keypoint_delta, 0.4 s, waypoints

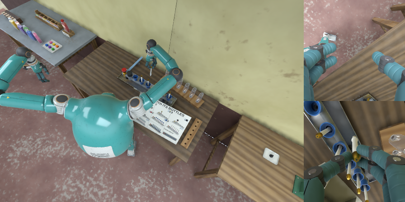R 17 967 867, 0 100 0, 86 0 51, 6, tips 0 -12 146, 12 11 147, -12 11 147. L -767 904 697, 0 100 0, -21 0 98, 56, tips 0 37 145, 12 -36 147, -12 -36 147. Base. Camera 1219, 2 88 48, 100 -3 0

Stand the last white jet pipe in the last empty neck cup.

R357527509505500502493500500t500502499i500499500m500497499 L500500500499501504501501495t500500500i500500500m500500500 B500500500
